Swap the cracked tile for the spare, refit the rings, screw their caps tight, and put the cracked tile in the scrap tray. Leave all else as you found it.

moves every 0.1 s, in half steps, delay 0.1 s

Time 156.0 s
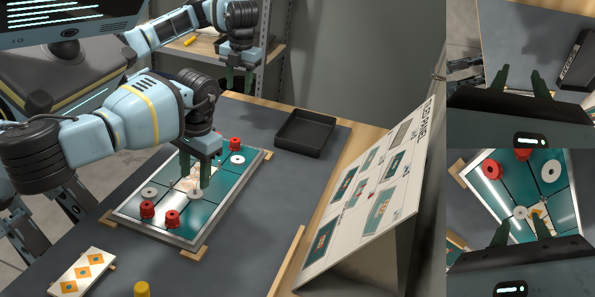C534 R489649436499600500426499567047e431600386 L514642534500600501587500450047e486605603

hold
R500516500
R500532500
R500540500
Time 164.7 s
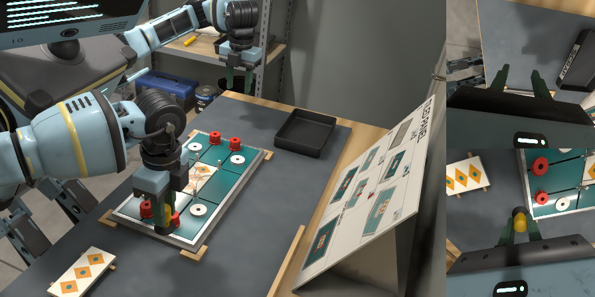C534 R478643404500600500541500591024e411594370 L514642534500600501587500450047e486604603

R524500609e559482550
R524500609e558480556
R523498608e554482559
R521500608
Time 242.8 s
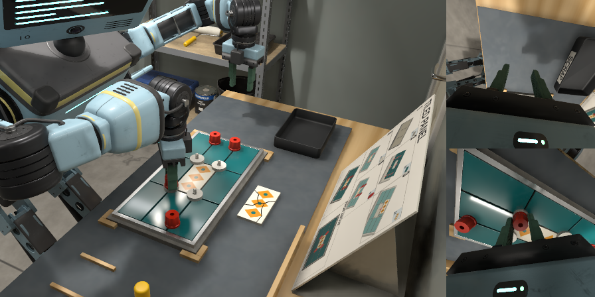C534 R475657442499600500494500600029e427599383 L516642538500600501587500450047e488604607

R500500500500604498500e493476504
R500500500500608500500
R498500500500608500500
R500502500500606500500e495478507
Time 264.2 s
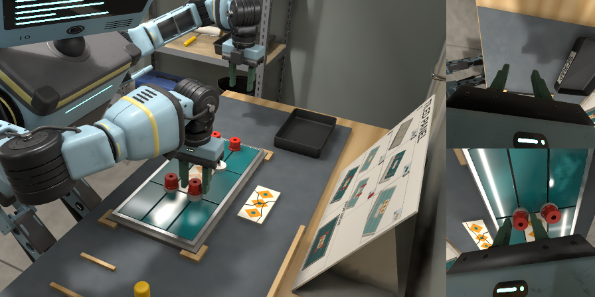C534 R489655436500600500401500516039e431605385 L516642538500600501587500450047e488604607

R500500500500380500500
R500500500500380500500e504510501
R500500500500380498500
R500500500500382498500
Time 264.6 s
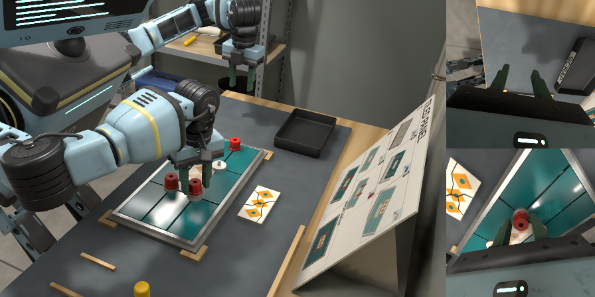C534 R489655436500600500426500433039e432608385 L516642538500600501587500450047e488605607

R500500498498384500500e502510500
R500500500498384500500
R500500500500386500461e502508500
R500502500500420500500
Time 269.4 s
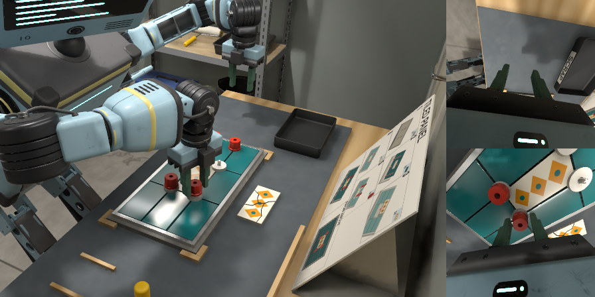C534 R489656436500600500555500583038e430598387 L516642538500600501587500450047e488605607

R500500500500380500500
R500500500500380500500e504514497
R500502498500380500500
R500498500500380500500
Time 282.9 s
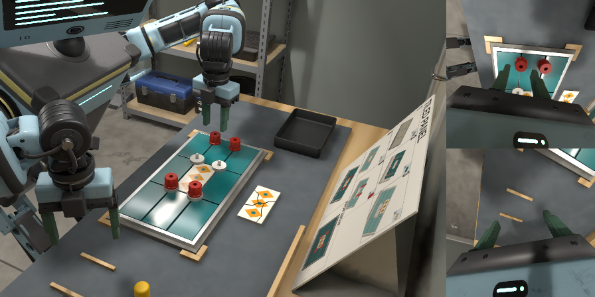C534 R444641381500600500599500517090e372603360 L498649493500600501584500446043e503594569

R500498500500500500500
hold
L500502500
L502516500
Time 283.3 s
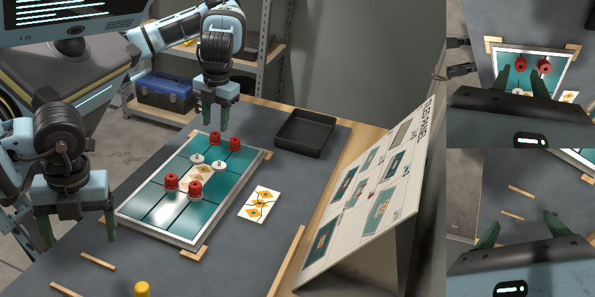C534 R444641381500600500599500517090e371603360 L498649493500600501584500446043e503594569

L502530502
L502540502
L500540500
L500532498
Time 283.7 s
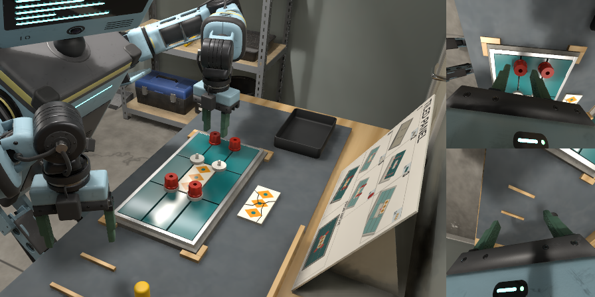C534 R444641381500600500599500517090e372603360 L499657493500600501584500446043e504598569

L500520500
L500510500
hold
hold
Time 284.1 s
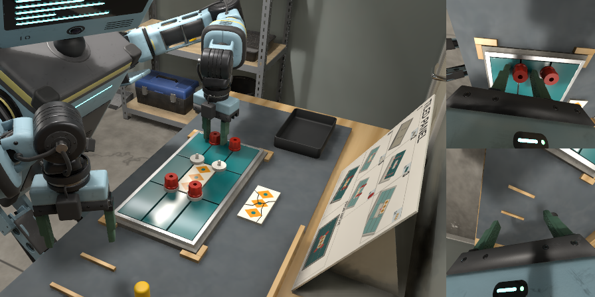C534 R444641381500600500599500517090e372603360 L499660493500600501584500446043e505599569

L500500500500500500460
L500500500500500500460
L500500500500500500466
hold
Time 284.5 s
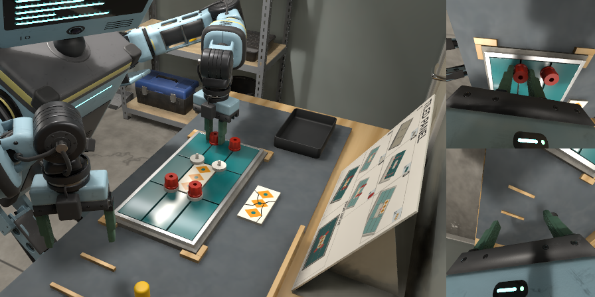C534 R444641381500600500599500517090e372603360 L499660493500600501584500446028e505599569

hold
hold
L500480500
L498460498
R500500500 L491446487
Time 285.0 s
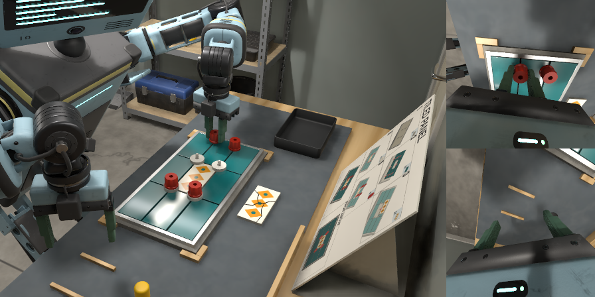C534 R444641381500600500599500517090e372603360 L499656493500600501584500446028e504597569

L486446472
L473466448500502502500e496470448
L463488426
L459502418
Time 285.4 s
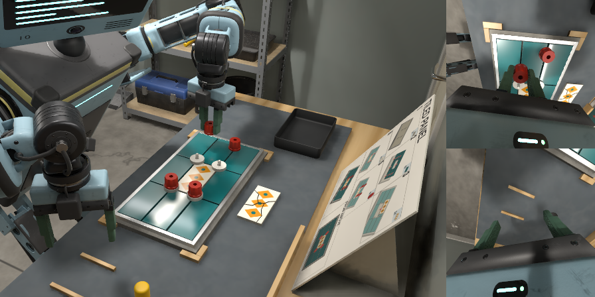C534 R444641381500600500599500517090e372603360 L493648482500600501584501445028e503592558

L463508424
L476518450
L487528476
L496520493
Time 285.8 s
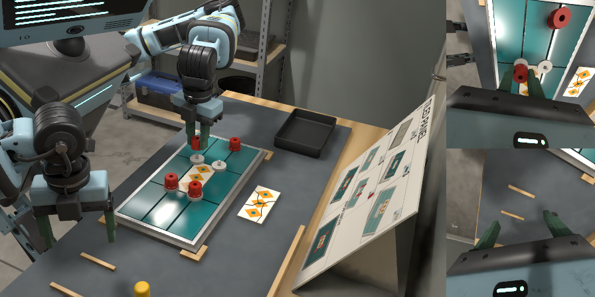C534 R444641381500600500599500517090e372603360 L488652471500600501584501445028e503592546

hold
L500500500
hold
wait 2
L505500503
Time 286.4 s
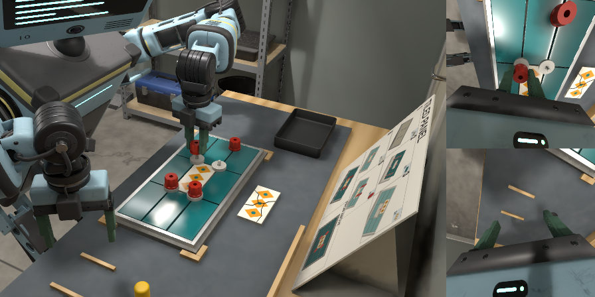C534 R444641381500600500599500517090e372603360 L488653471500600501584501445028e503593546

L507500507
hold
hold
L500500500
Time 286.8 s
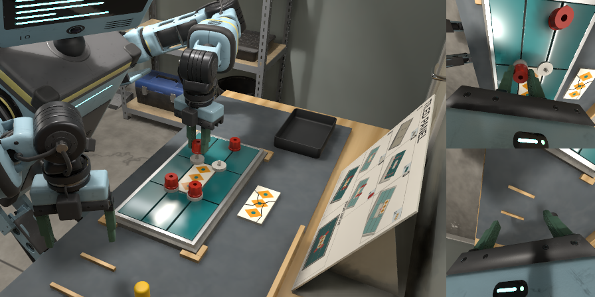C534 R444641381500600500599500517090e372603360 L489653471500600501584501445028e503593547

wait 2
L500502500
L498506500
L498508500
L500508500
hold
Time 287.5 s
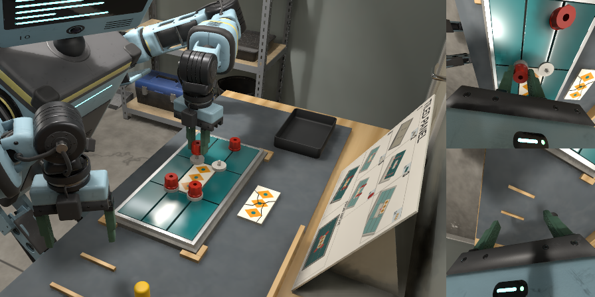C534 R444641381500600500599500517090e372603360 L489654472500600501584501445028e504593547

hold
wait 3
L498500500
hold
hold
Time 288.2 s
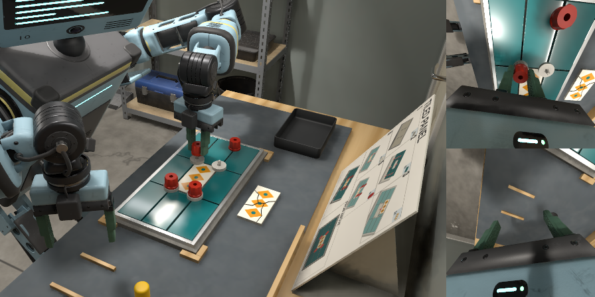C534 R444641381500600500599500517090e372603360 L488654472500600501584501445028e504594547

hold
L500502500
L500506500
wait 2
L500504500500548500500
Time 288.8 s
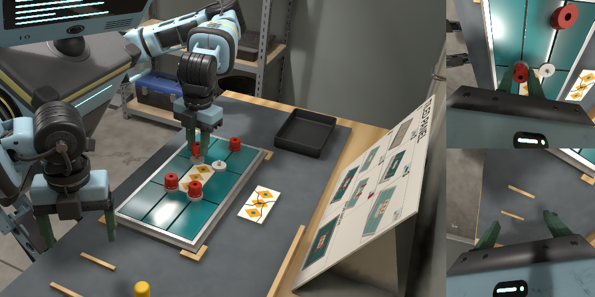C534 R444641381500600500599500517090e372603360 L488654472500600501584500445028e504594547

L500504500500598500500
L500504500500618500500e508524498
L500504500500620500500
R500500500 L500506500500618500500
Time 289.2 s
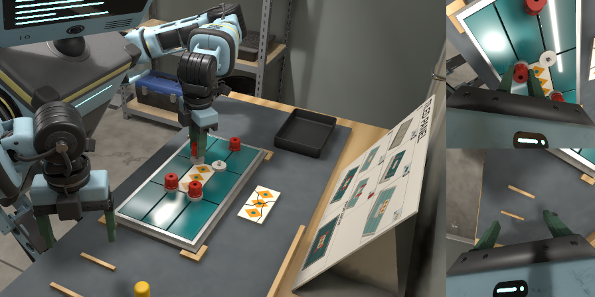C534 R444641381500600500599500517090e372603360 L488654471500600500531500405028e505598547

L500506500502620500500e505520497
L500506500502618500500
L500506502502620500500
L500506502500620502500
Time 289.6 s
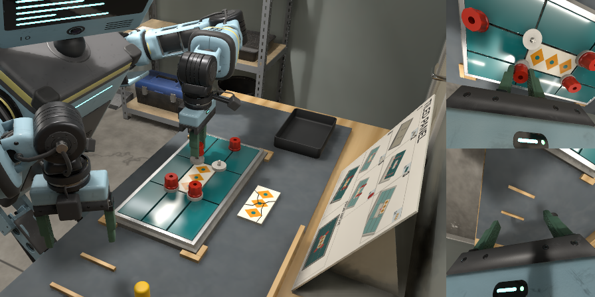C534 R444641381500600500599500517090e372603360 L488654471501600501446501416028e506603546

L500506502500618502500e504516499
L500506502500620500500
L500506502502620500500
L500508502502620500500
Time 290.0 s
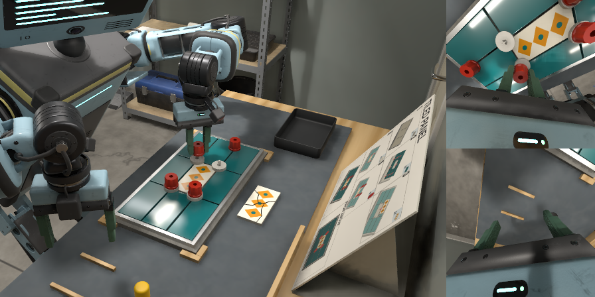C534 R444641381500600500599500517090e372603360 L488654471500600500401500489028e507606546

L500508500502618500500
L498508502502618500500
L498508502502620502500e501512496
L500508502502620502500
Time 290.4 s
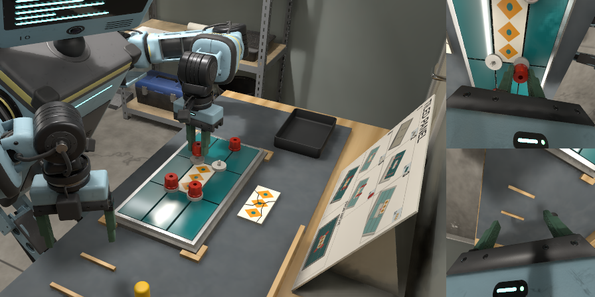C534 R444641381500600500599500517090e372603360 L488654471501600500428500570028e508610545

L500508502502620502500
L500508502500618500500
L498508500500618500500
L498508502502620500500e502514498
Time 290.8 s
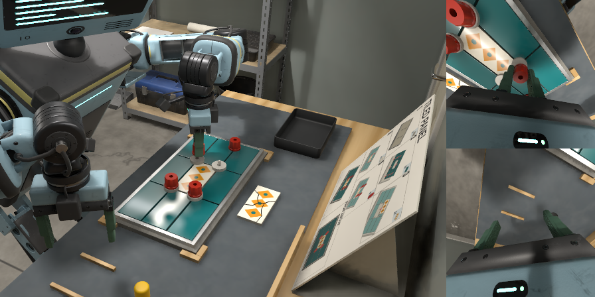C534 R444641381500600500599500517090e372603360 L488654471500600500508500600028e508613545

L500510502502620500500e502512498
Re500500500 L500510502502620500500e499510496
L500510502502620500500
L500510502502620500500
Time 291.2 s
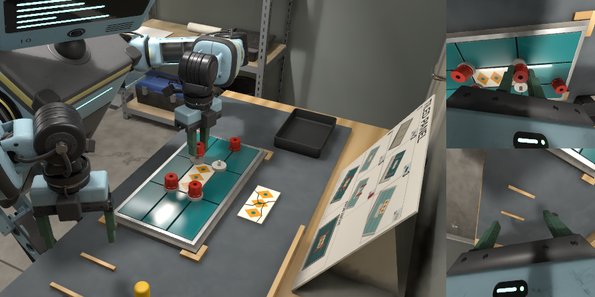C534 R444641381500600500599500517090e372603360 L488654471500600500583500556028e508615545

L498510502502610500500
L498510502504570499500
L498510502502526502500
hold
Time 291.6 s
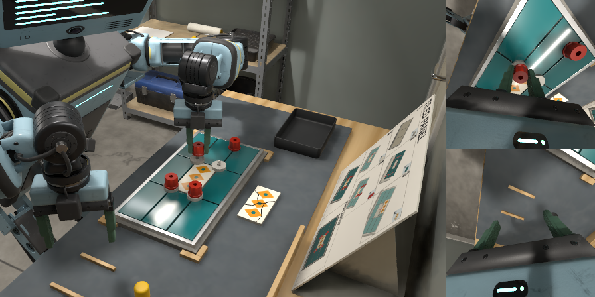C534 R444641381500600500599500517090e372603360 L488654471501600500600499496028e509617544

hold
L498510500502452500500e499472506
Re500500500 L498510500502402500500e497460507
L500510500502380502500e499476504
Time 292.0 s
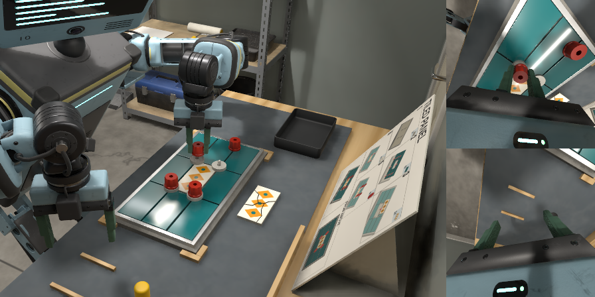C534 R444641381500600500599500517090e372604360 L488654471501600500598499519028e508612545

L502508500500380502500e499488504
L502508502500380500500e499490506
L502508502500380500500e499490506
L502508502500378500500e499490504
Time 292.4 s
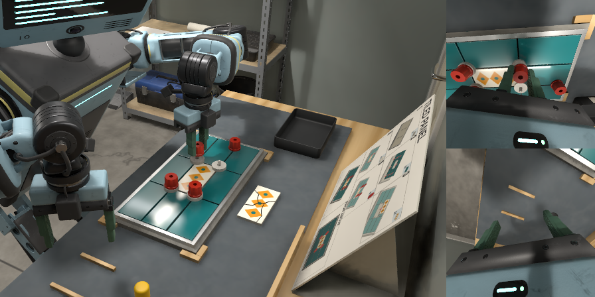C534 R444641381500600500599500517090e372603360 L488654471500600500548500588028e508609546

L504508499502378500500e499488504
L504508499502378500500e496482501
L504508499500378500500
L502508502500380500500
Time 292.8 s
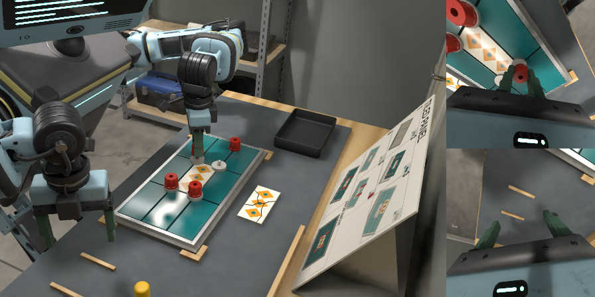C534 R444641381500600500599500517090e372604360 L488654471500600501462499593028e507605546

L502508502500378500500
L502506502500380500500e496482503
L502506500500380500500
L502506500500384500500
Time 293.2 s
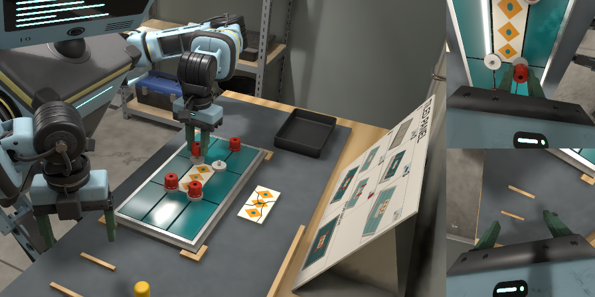C534 R444641381500600500599500517090e372603360 L488654472500600500405500530028e506602546

L502506500500388500500
L502506500500386500500
L502506500500382500500
L502506500500382500500
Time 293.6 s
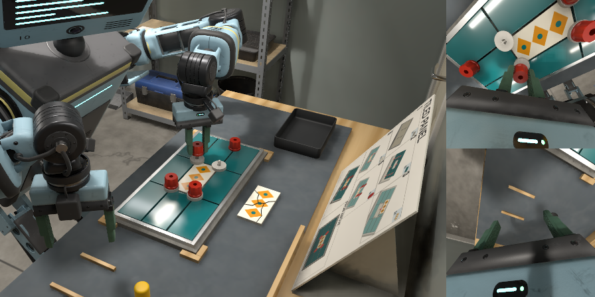C534 R444641381500600500599500517090e372603360 L488654471500600500415500448028e505599547

L502506500500380500500
L502506500500380500500e492476500
L500504500500380502500
L500504500500380502500
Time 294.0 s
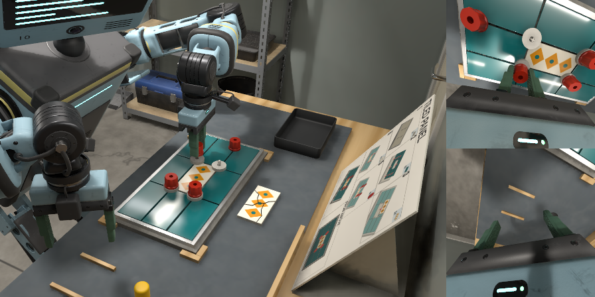C534 R444641381500600500599500517090e372603360 L488654471500600500486500401028e504594547

L502504500500380500500
L502504502502380500500e487470498
L500502502502384502500
L500494502500418500500
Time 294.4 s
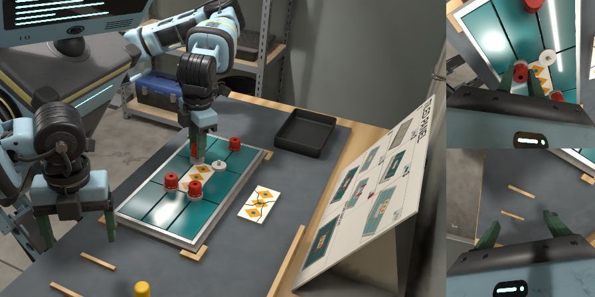C534 R444641381500600500599500517090e372603360 L488655471500600501566501425030e502589546

L500486502500464500500
L498480502
L498472500
L500472500
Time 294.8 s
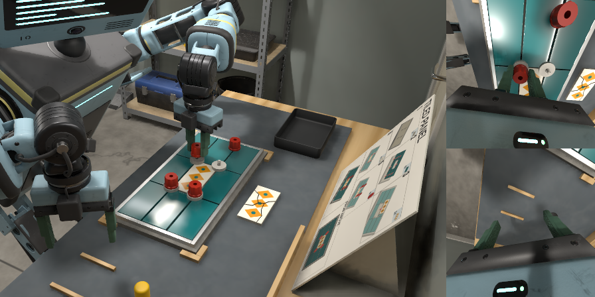C534 R444641381500600500599500517090e372603360 L488653471500600501583501445030e501587547

hold
L502502500500500500500
L500502500
hold
